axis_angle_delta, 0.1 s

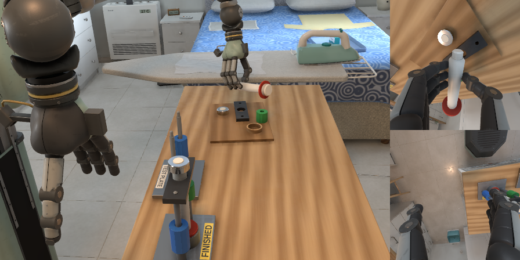R 433 -439 1161, 0 0 -100, 0 100 0, 126, tips 0 -75 145, 23 74 147, 0 74 147, -23 74 147. L 570 441 979, 14 -31 -94, 62 77 -16, 23, tips 0 21 144, 23 -19 147, 0 -19 146, -23 -19 146. Base. Camera 699 -846 1494, -20 86 -47, 98 19 -6

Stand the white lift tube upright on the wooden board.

right position: 0.0 0.0 0.0; rotation: 1.00 -0.09 0.02 0.1; index: 0.0 0.0 0.0; middle: 0.0 0.0 0.0; ring: 0.0 0.0 0.0
left position: 0.0 -0.4 1.0; rotation: -0.51 0.21 0.84 9.5; gripper: 0.8; thumb: 0.0 -1.1 -0.4; index: 0.0 0.7 -0.2; middle: 0.0 0.7 -0.2; ring: 0.0 0.6 -0.2
base: 0.0 0.0 0.0
